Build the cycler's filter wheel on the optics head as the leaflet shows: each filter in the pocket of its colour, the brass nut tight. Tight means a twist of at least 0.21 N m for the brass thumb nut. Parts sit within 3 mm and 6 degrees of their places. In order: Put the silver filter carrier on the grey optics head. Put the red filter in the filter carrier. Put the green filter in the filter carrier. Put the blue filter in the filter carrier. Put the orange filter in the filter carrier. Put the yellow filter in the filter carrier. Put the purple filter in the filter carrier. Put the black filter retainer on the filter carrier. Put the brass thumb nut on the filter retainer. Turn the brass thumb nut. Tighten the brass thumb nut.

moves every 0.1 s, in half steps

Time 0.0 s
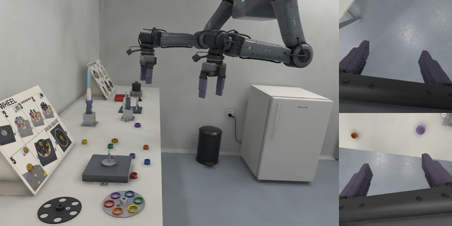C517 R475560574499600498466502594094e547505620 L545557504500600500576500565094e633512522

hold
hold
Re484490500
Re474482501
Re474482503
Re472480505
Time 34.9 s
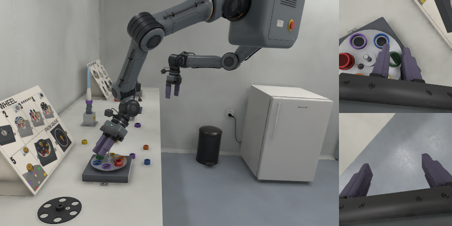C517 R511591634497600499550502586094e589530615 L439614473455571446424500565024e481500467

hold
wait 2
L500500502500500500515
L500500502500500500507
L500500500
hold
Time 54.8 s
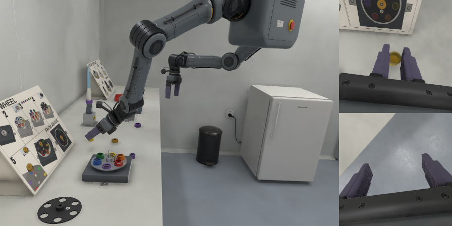C517 R511591634497600499550502586094e589531615 L420614515423564505506500600024e483506469

L571482415500486500500
L571484415500484500500
L571484413500484500500
L571484413500486500500
L567486416500486502500
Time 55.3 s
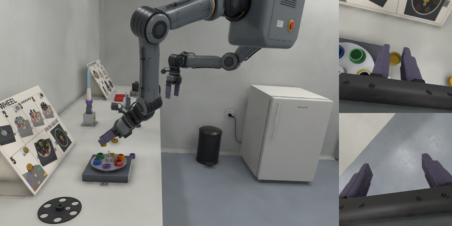C517 R511591634497600499550502586094e589531615 L439609492423564495492499600024e485495458

L562494423500488502500
L544510445500492500500
L527522469
L513518486498498500500
hold
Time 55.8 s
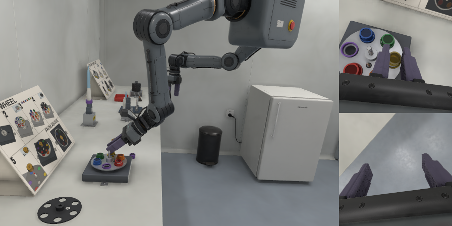C517 R511591634497600499550502586094e589531615 L448612481423563490487500599024e487496456

hold
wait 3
L500500502
hold
hold
hold
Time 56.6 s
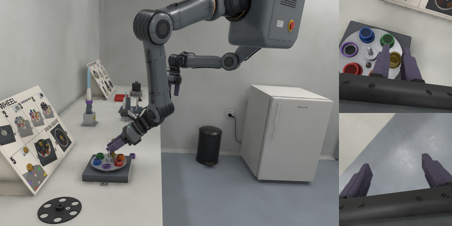C517 R511591634497600499550502586094e589531615 L448612481423564490487500599024e487496456

L500506500
L500510502
L502510502
L500510500
hold
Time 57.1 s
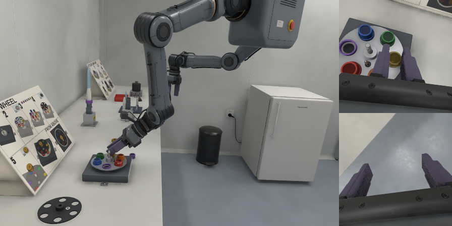C517 R511591634497600499550502586094e589531615 L448614481423563490487500599024e487498457

hold
hold
L500502500502500500515
L500502500500500500507
L500502500500500500500
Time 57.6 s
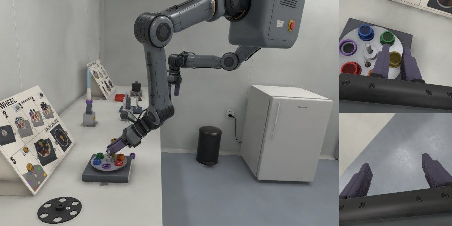C517 R511591634497600499550502586094e589531615 L448614481423563490487500599024e487498457

hold
hold
hold
hold
hold
L502496502
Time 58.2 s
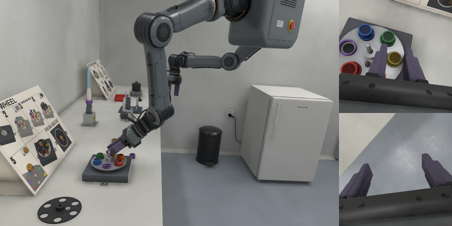C517 R511591634497600499550502586094e589531615 L448614481423563490487500599031e488499457

L504478504500502500500
L511464511500504498500
L532476537500508498500
L557500562502514496507
L573520574501518494500e510550519
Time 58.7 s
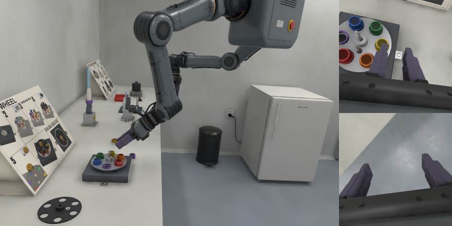C517 R511591634497600499550502586094e589531615 L455610489424565495494499600031e487498456

L566530571500518496500e513558523
L546534551500514498500e515554522
L527536529500508498500
L512522513
hold
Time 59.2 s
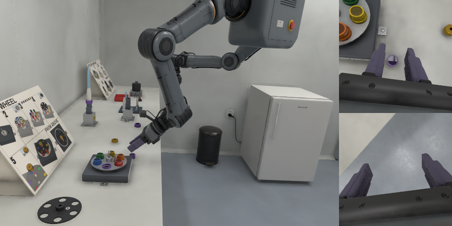C517 R511591634497600499550502586094e589531615 L467618501426567503504500600038e490509461

hold
hold
hold
L500512500
L500522500
L500524500
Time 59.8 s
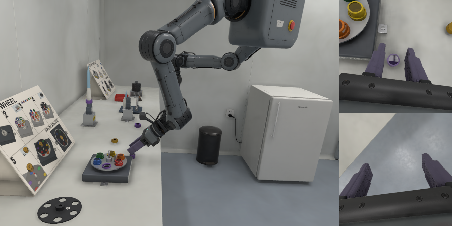C517 R511591634497600499550502586094e589531615 L467621501426567503504500600038e491511462

L500524500
L498520498
L498514500
L500508502
hold
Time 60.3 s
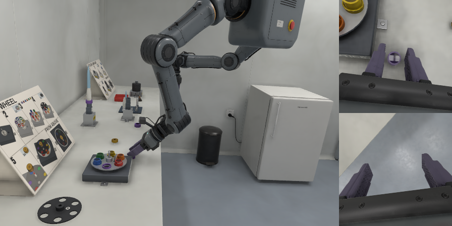C517 R511591634497600499550502586094e589531615 L466625501426567503504500600038e492514463

hold
L500500498500502500462
hold
hold
hold
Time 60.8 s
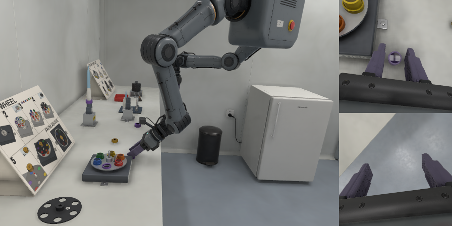C517 R511591634497600499550502586094e589531615 L466625501426567504505500600037e492514463

hold
hold
hold
hold
L500496500
L500478500500498500500
